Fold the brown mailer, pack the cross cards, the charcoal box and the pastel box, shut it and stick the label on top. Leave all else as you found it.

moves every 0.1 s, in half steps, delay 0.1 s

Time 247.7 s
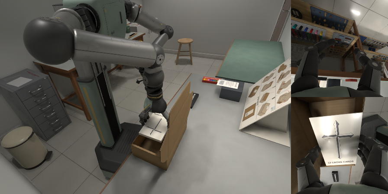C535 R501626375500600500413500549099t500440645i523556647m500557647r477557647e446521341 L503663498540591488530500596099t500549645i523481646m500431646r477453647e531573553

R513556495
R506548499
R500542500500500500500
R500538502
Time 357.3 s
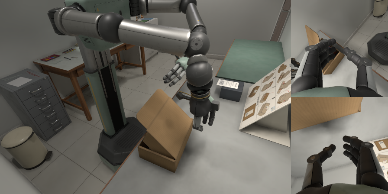C535 R545612359518598508559483579019t500481645i523518647m500518647r477518647e469527395 L520600425424547456482550585019t500520645i523482647m500482646r477482647e561531530

L488462460502502516500
L483448440
L478448429
L481460439
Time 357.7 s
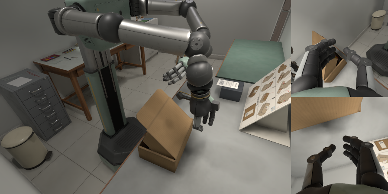C535 R545612359518598508559483579019t500481645i523518647m500518647r477518647e469527395 L518592417417537458476545586019t500520645i523482647m500482646r477482647e559534524

L489478469
L497494494
hold
hold
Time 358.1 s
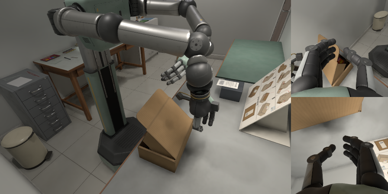C535 R544612359518598508559483579019t500481645i523518647m500518647r477518647e468527395 L516587409418538458476545586019t500520645i523482647m500482646r477482647e558533517

hold
hold
R489500505
R487498505 L496500500
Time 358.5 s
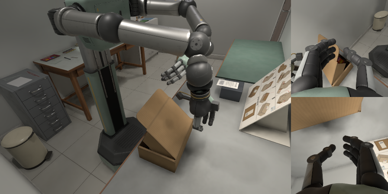C535 R544612359518598508559483579019t500481645i523518647m500518647r477518647e468527395 L516587409418537457476545586019t500520645i523482647m500482646r477482647e558533517

hold
R491498505
hold
hold
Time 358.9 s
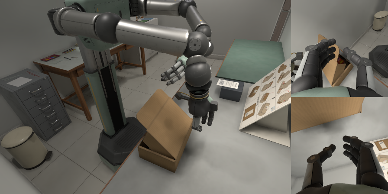C535 R544612359518598508559483579019t500481645i523518647m500518647r477518647e467526393 L515588409418537457476545586019t500520645i523482647m500482646r477482647e558533517

Lt500513500i500491500m500490500r500491500
Lt500523502i500490500m500487502r500486502
Lt500524502i500490500m500485503r500485503
Lt500516502i500489500m500485502r500485502
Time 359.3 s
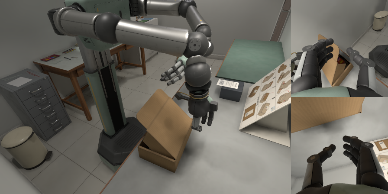C535 R544612359518598508559483579019t500481645i523518647m500518647r477518647e467526393 L516588409418537457476545586042t500533646i523474647m500473648r477472648e558533517

Lt500511501i500489500m500484501r500484501
Lt500509501i500490500m500484500r500484500
Lt500508501m500484499r500484499
Lt500507501m500486499r500484498
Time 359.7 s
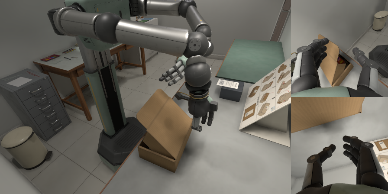C535 R544612359518598508559483579019t500481645i523518647m500518647r477518647e467526393 L516588409418537457476545586075t500547648i523463647m500454649r477454650e558533517

Lt500507500m500489499r500484497
Lt500507501m500492500r500485497
Lt500507500m500493500r500488498
Lt500507500m500494500r500492498
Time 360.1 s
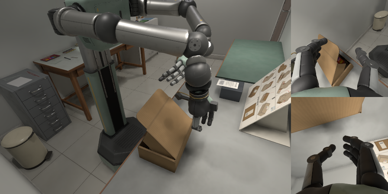C535 R544612359518598508559483579019t500481645i523518647m500518647r477518647e467526393 L516588409418537457476545586097t500555649i523461647m500441649r477435647e558533517

R493500505t500498500i500502500m500502500r500502500 L494500501500500498500t500507500m500494500r500493499
R489510507t500495500i500505500m500505500r500505500 L476514495495500489500t500507499m500494499r500494498e497494490
R483524506t500492500i500508500m500508500r500508500 L459530489490500481500t500507499m500494499r500494499e495498487
R481532506t500490500i500510500m500510500r500510500 L449540486488500479500t500507499m500494499r500495499e494502483
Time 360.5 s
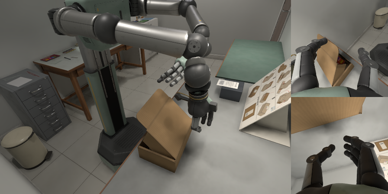C535 R543614360518598508559483579024t500478645i523520647m500520647r477520647e466527392 L513590408420541457479548585112t500563648i523461647m500433648r477426645e558532517

R483534506t500488500i500511500m500511500r500511500 L451542490490500481500t500507499m500495499r500495499
R487536507t500488500i500512500m500512500r500512500 L462536500493500487500t500507498m500496499r500495498
R489540507t500487500i500512500m500512500r500512500 L475534507t500507497r500495498
R491538507t500487500i500512500m500512500r500512500 L489530507t500506498r500495498
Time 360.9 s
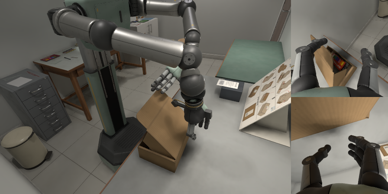C535 R540622360518598508559483579050t500466645i523533647m500533647r477533647e463531389 L504599406425547454485555582125t500571647i523461647m500427647r477420643e557533514

R491538507t500487500i500512500m500512500r500512500 L498526502
R487536509t500487500i500512500m500512500r500512500 L500516500
R483534510t500487500i500512500m500512500r500512500
R477526511t500487500i500512500m500512500r500512500
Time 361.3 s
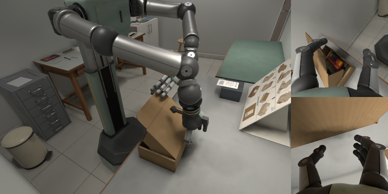C535 R539631361518598508559483579078t500451645i523548647m500548647r477548647e462536389 L503604406425547454485555582126t500576645i523461647m500427647r477416642e556536514

R474520515t500488500i500512500m500512500r500512500
R483508510t500488499i500511499m500512499r500511499 L500498502
Rt500488499i500511499m500510499r500510499
Rt500490499i500509499m500507499
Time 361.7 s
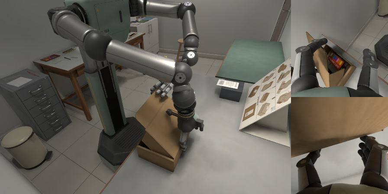C535 R536635363518598508559483579106t500438645i523562647m500562647r477562647e457537385 L503604406425547454485555582126t500576645i523461647m500427647r477416642e556536514

Rt500492499i500505500r500504500
Rt500493499i500501500
hold
R498496502t500497499
